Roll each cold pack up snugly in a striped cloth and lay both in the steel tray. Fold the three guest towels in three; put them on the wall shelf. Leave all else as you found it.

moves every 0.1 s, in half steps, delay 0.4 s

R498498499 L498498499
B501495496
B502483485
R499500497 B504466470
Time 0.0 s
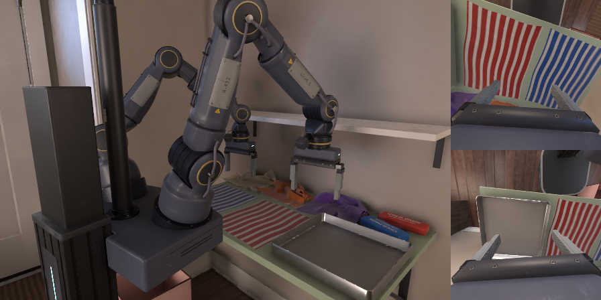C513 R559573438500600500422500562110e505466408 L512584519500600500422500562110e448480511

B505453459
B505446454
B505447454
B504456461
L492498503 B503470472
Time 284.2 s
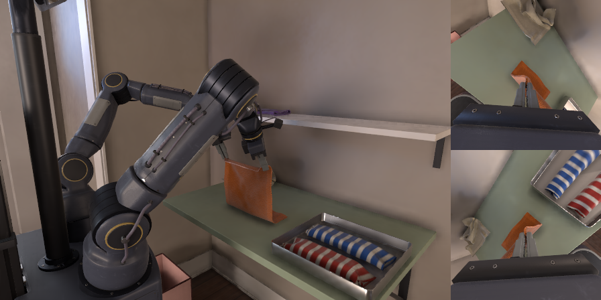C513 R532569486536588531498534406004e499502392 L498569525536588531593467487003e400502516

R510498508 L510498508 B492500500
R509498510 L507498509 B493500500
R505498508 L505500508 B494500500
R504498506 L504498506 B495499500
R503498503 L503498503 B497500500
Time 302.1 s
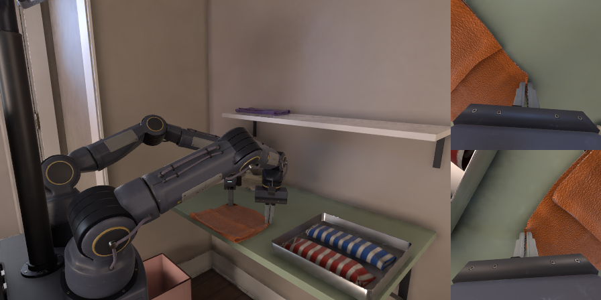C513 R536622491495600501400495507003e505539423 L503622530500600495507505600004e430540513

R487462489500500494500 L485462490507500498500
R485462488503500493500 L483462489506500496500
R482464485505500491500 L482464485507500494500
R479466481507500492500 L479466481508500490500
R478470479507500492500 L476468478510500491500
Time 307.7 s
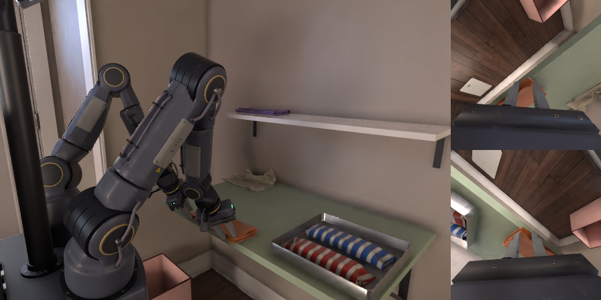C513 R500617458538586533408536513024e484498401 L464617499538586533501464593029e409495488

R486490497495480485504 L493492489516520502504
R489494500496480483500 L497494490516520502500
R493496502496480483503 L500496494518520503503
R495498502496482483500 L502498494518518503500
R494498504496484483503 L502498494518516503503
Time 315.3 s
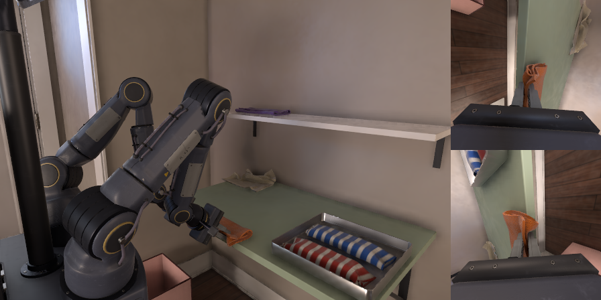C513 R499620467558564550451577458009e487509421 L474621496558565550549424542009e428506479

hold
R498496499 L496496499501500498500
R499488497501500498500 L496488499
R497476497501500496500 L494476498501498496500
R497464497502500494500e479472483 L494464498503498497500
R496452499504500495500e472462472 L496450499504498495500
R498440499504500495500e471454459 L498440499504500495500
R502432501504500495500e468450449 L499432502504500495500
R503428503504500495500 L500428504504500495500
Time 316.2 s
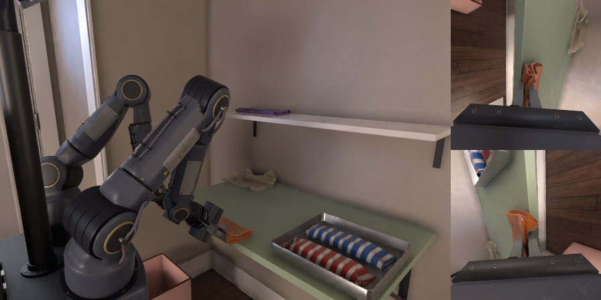C513 R498617466559563550452577459009e486508420 L473617496559563550548423541009e427505479

R505426504 L502426505504498495500
R505420504502500494500 L504422506e428460486
R507420505502500494500 L506422507503500497500e428464486
R508420507504500495500 L506422507504500495500
R508422507504500495500 L508424507504500495500
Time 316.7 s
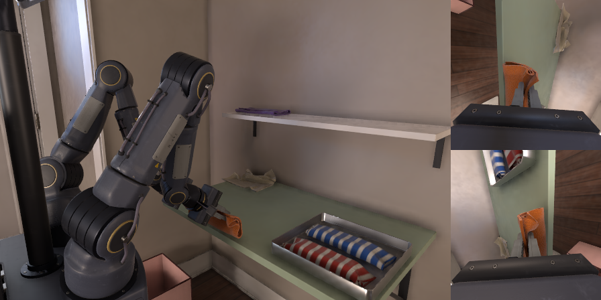C513 R499601467561560553455580461009e478496409 L473601496561560552545420539009e414494476

R509424505504500495500 L507422509504498495500
R509424505 L508424507504498495500
R511426504503500497500 L509426505504500495500
R514424503504500495500 L513426505
R516426504504500495500 L515426506503500497500
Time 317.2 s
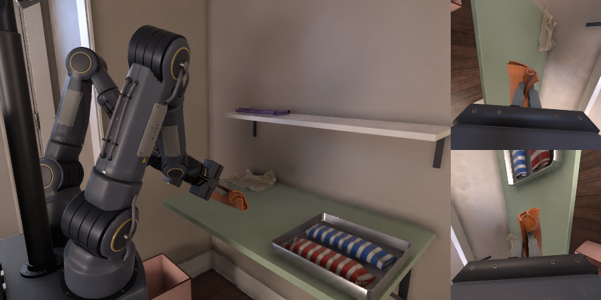C513 R501581469562556554458583463009e467487391 L475581498563557554543418537009e395485474

R518426503504502495500 L516426504504498495500
R518428503 L516426502504498495500
R521426501502500494500 L520424503504500495500
R521426501504500495500 L522426504504500495500
R523426500504500495500 L522426504504500495500
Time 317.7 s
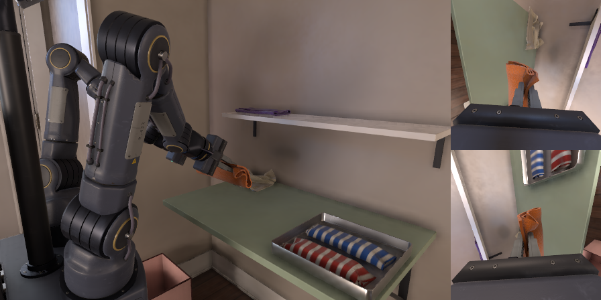C513 R504562470564553556460585465009e461484376 L479562499564554555540416535009e381482475

R523426500504500495500 L523426502504500495500
R525428501 L523428502504500495500
R525428503502500494500 L522430504504500495500
R526430504504500495500 L524430505504500495500
R526430504504500495500 L526430505506498496500
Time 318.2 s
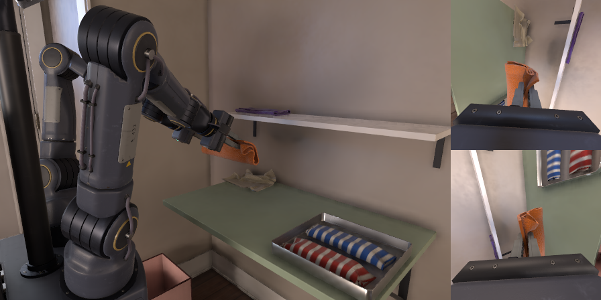C513 R510543471565550557462587467009e458485367 L485543500566550556538413533009e375482476

R529432502504502495500 L528432506506498496500
R533432504505502493500 L531434508504500495500
R534434506 L533434508505500493500
R538436506504500495500 L535434509
R537440505504500495500 L534440506504500495500
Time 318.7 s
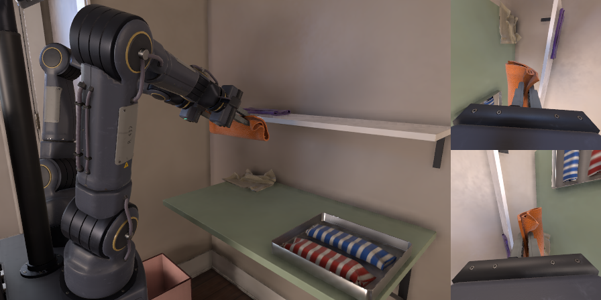C513 R517525472567547558465588469009e457485364 L492525501567546558535411530008e376482476

R531448503504500495500 L529450507504500495500
R520464503 L519464505
R513478500501500496500 L511478504503498497500
L504488501
hold
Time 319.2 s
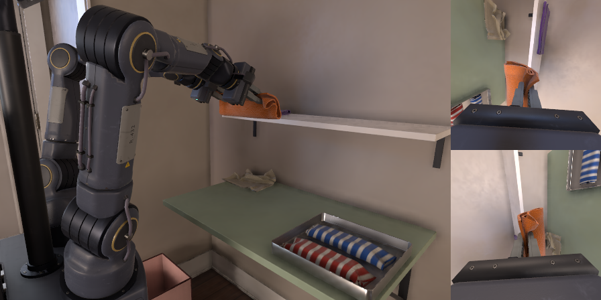C513 R527509474568543559468590472009e458485366 L501509503569543559532410528008e382483475

R498498499 L497498501501500498500
R498498499
hold
hold
B504501500
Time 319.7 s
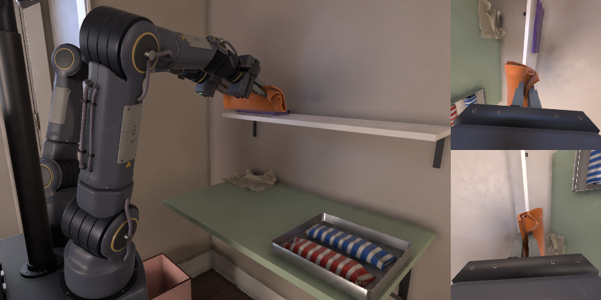C513 R529505474569541560469591473009e458485367 L504505503569541560531409527008e385483474

B515502500
B529504500
B541506500
B552507501
B560508501
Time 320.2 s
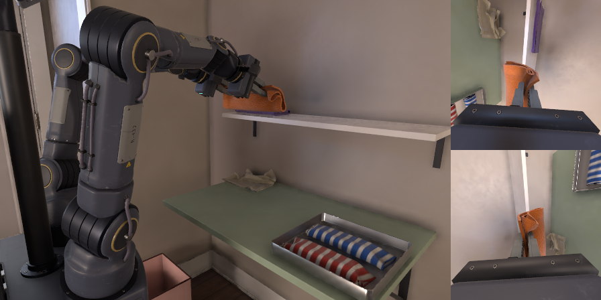C513 R529505475569541560469591473009e459485367 L504505504569541560531409527008e385483475

B564509501
B563509500
B562509500
B556508500
B546506501
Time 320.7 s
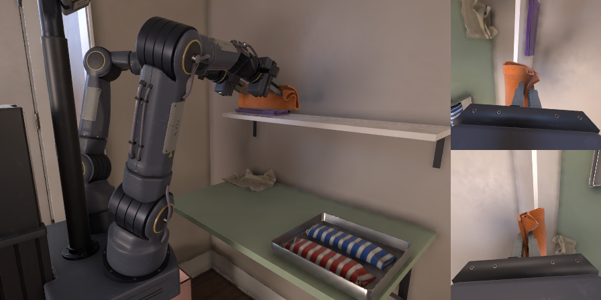C513 R547506494569541560469591473009e474485384 L521505523569541560531409527008e400483491

B535505501
B522503500
hold
hold
hold
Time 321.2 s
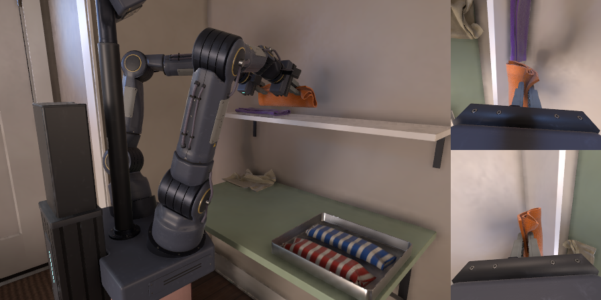C513 R566506517568541560469591472009e494485407 L540506546569541560531409527008e420483514

hold
hold
hold
hold
R496498499500500500500 L496498499500500500500
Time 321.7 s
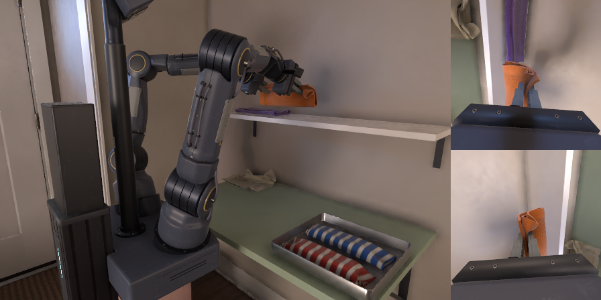C513 R567505518569541560469591473009e497485411 L542505547569541560531409527008e423483518

hold
R500498500 L500498500
R504498500 L506498502
R513498500 L514498503
R525498501 L525498503
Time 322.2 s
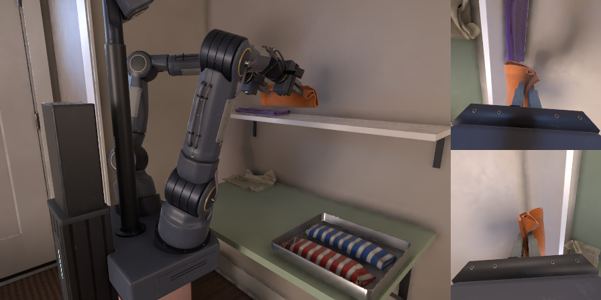C513 R568506519568542560469591472009e498485411 L542505548569542559531409528008e424483518

R535500503 L535500505
R545500504 L545502506
R547500507501502498500 L547502507
R548500508 L548502509
R546502509 L545502511
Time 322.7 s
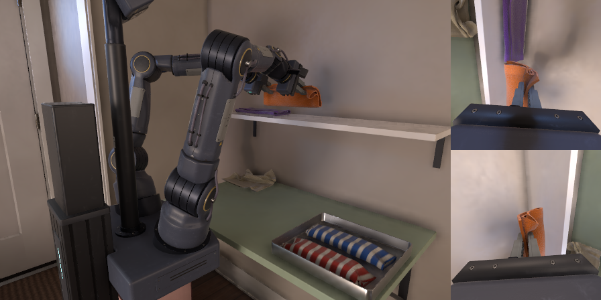C513 R572506519568542560469591472009e498485413 L547505548569542559531409528008e427484518

R545502511 L544502513
R544502514 L544504514503500499500
R547506518 L547506518
R550510521503500499500 L550510521
R551514524 L550514525
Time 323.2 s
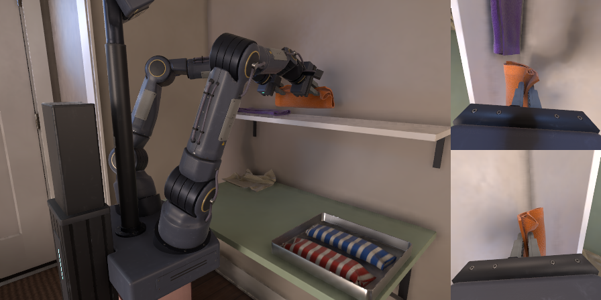C513 R585507522569542560469591472009e503485419 L560507551569542559531409528008e440487517

R547518522 L547518524
R538520519 L537522520
R525524512 L525524514
R511528504497502501500 L511526506497500501500
R498528499494502504500 L498528499496500505500
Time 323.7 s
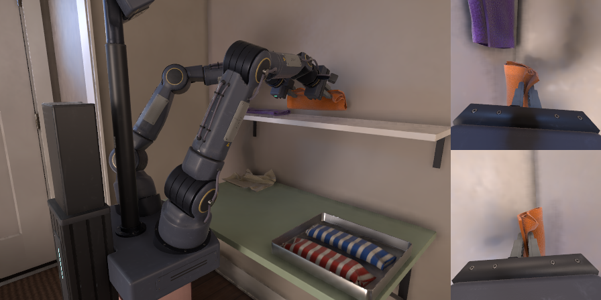C513 R598510527569541560469591473009e510488428 L573510556568542560532409527008e454494518

R491530495493500506500 L489530494495500507500
R488530491493500508500 L486530492493500508500
R486526491492500510500 L486526491491500507500
R486518491492500510500 L486520491493500508500
R486516491492500510500 L486516491492500510500
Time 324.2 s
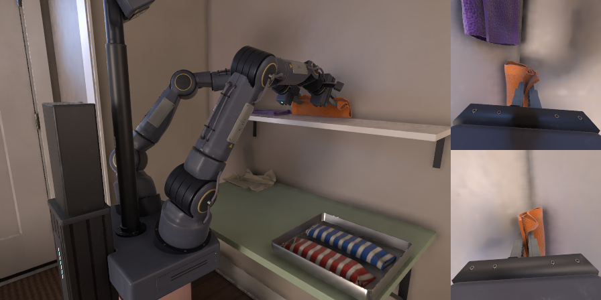C513 R603517529568544558467590471009e515490433 L578517558568544559534410529008e460499519

R485514490492500510500 L485514490491500512500
R485514490490500509500 L486514492490500509500
R486512491490500509500 L486512492490500509500
R488512491492500510500 L486512492492500510500
R490512492492500510500 L488512491492500510500
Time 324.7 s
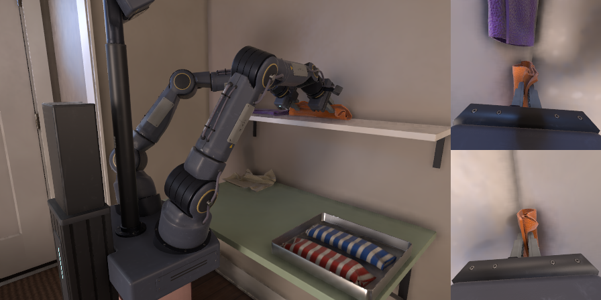C513 R601524527564554555459584465009e515490432 L575524556564554555541416535008e459499520

R490510492490500509500 L490512492492500510500
R489510494490500509500 L489510494490500509500
R491510495492500510500 L489508496492500510500
R493508495493500508500 L491508496493500508500
R495504496 L493506497495498507500
